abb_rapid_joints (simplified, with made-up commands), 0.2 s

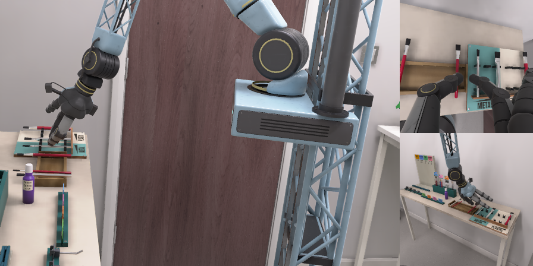R joints 17 42 15 126 -149 20 -149, 700 -50 784, 49 -7 -87, 26 -94 22, 12, tips 0 -19 176, 30 125 157, 0 16 178, -30 122 159. Torso joints 477. Camera 202 1550 1310, 3 -96 -28, -99 -7 11
MoveAbsJ [16.7,42.3,15.2,126.0,-149.0,19.9,-148.5], v10, fine, tool0;
g_MoveTo 11.8;
Set_thumb [0.0,-18.7,175.9];
Set_index [30.3,124.9,156.9];
Set_middle [0.0,16.3,178.0];
Set_ring [-30.3,122.4,159.1];
Set_torso [477.2];

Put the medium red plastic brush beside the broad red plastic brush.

MoveAbsJ [17.3,43.7,16.5,126.0,-149.8,20.1,-147.7], v100, fine, tool0;
g_MoveTo 12.3;
Set_thumb [0.0,-18.4,176.0];
Set_index [30.3,124.8,157.0];
Set_middle [0.0,16.5,177.9];
Set_ring [-30.3,125.7,155.7];
